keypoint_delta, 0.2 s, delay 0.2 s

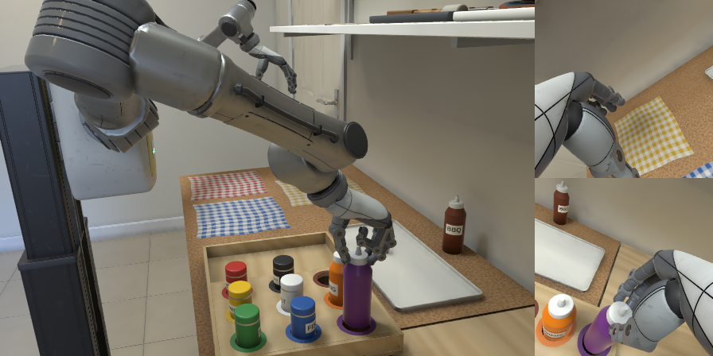R 142 384 714, -2 98 17, 100 1 9, 25, tips 15 29 134, 26 70 135, 6 70 135, -11 47 60. L 12 195 1436, 0 100 0, -97 0 -26, 104, tips 9 10 133, 25 -112 135, 6 -113 135, -11 -113 131. Base. Camera 568, -1 32 95, 100 4 0

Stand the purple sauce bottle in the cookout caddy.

R500506500514499502485499499t501525492i498487496m500489496r500500500 L500500500500500500500500500 B500500500
